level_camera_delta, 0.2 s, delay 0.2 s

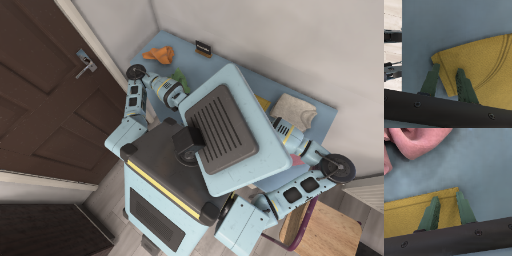R 173 905 305, 0 100 0, -59 0 -81, 30. L -87 904 399, 1 100 0, 58 -1 81, 30. Base. Camera 1746, -10 92 38, 99 10 0

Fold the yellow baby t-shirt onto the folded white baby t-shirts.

R500502500 L500502500
